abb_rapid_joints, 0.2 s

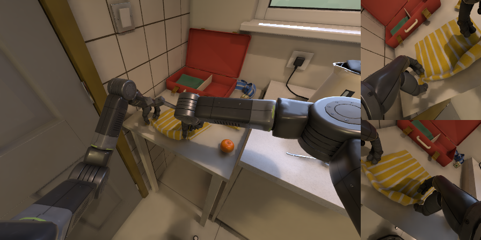R joints 98 1 -101 81 62 -76 100, 534 97 877, -6 12 -99, 98 -19 -8, 34, tips 15 22 124, 23 71 126, 7 71 125, -10 40 66, -21 39 60. L joints 47 22 -7 90 33 -96 -8, 581 273 872, -7 3 -100, -94 32 8, 34, tips 15 -22 124, 23 -72 126, 6 -71 125, -10 -40 66, -22 -39 60. Torso joints 241. Base. Head 13 38. Camera 122 21 1334, 71 18 -68, 23 -97 -2
T_ROB_R: MoveAbsJ [98.3,1.4,-101.2,81.3,61.6,-76.3,99.7], vmax, fine, tool0;
T_ROB_R: g_MoveTo 33.9;
T_ROB_R: Set_thumb [15.0,22.2,124.5];
T_ROB_R: Set_index [23.3,70.8,125.7];
T_ROB_R: Set_middle [6.6,71.4,125.0];
T_ROB_R: Set_ring [-9.8,40.2,65.8];
T_ROB_R: Set_little [-21.5,38.9,59.7];
T_ROB_L: MoveAbsJ [46.6,21.8,-7.2,89.9,32.8,-96.3,-8.4], vmax, fine, tool0;
T_ROB_L: g_MoveTo 34.1;
T_ROB_L: Set_thumb [15.1,-22.4,124.2];
T_ROB_L: Set_index [23.3,-71.6,125.7];
T_ROB_L: Set_middle [6.0,-71.4,125.5];
T_ROB_L: Set_ring [-9.6,-39.9,65.7];
T_ROB_L: Set_little [-21.5,-38.7,59.9];
Set_torso [240.9];
Set_base [0.0,0.0,0.0];
Set_head [13.1,38.0];

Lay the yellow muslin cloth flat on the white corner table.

T_ROB_R: MoveAbsJ [99.8,2.1,-100.5,82.9,61.3,-77.6,100.0], vmax, fine, tool0;
T_ROB_R: g_MoveTo 34.2;
T_ROB_R: Set_thumb [15.2,22.0,124.5];
T_ROB_R: Set_index [23.3,71.0,125.8];
T_ROB_R: Set_middle [6.5,71.4,125.0];
T_ROB_R: Set_ring [-9.9,40.2,65.8];
T_ROB_R: Set_little [-21.3,38.9,59.7];
T_ROB_L: MoveAbsJ [48.0,21.9,-6.8,90.4,33.4,-97.2,-8.1], vmax, fine, tool0;
T_ROB_L: g_MoveTo 34.3;
T_ROB_L: Set_thumb [15.2,-22.1,124.3];
T_ROB_L: Set_index [23.3,-71.7,125.7];
T_ROB_L: Set_middle [6.0,-71.5,125.5];
T_ROB_L: Set_ring [-9.7,-39.8,65.6];
T_ROB_L: Set_little [-21.4,-38.7,60.0];
Set_head [13.0,38.2];
